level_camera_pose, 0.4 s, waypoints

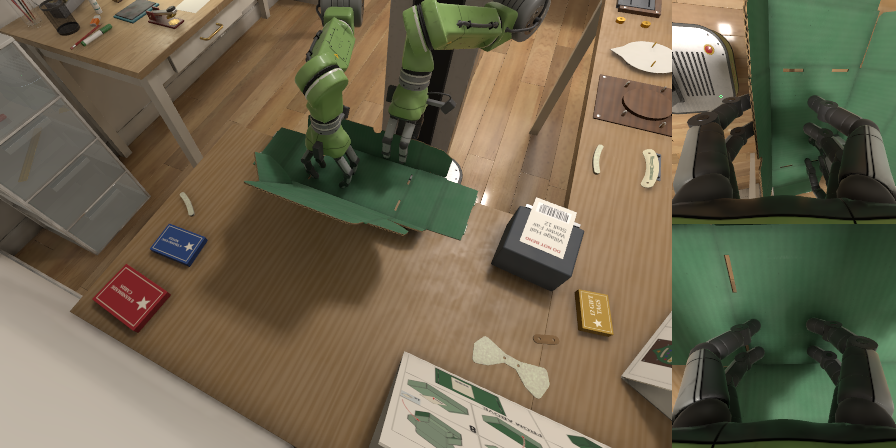R -49 645 538, 0 100 -1, 90 0 -44, 50, tips 19 -33 147, 18 33 146, -18 36 147, -18 -33 146. L 111 598 566, -10 97 -21, -42 -23 -88, 55, tips 18 33 146, 18 -37 147, -18 -37 147, -18 33 146. Base. Camera 1463, -5 85 52, 100 6 0
R488661385500600499590500456050t500500500i500500500m500500500r500500500 L528650392490597479458477412055t500500500i500500500m500500500r500500500 B500500500

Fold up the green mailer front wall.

R488664385500600500590500456054t500501500i500504501m500497500r500499501 L523650381492598484457482411037i500508499m500510499
